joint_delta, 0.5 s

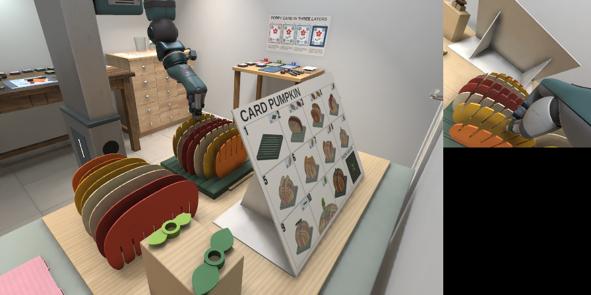R joints 98 62 114 -35 1, 5 -496 996, 1 -3 -100, -16 -99 3, 0, tips 15 39 125, 17 51 126, 7 44 66. Torso joints 941. Base. Camera -430 -980 1246, 66 59 -47, 67 -74 1

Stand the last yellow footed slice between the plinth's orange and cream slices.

R488503502495502500t502508498i500496499m500500500 B500500500
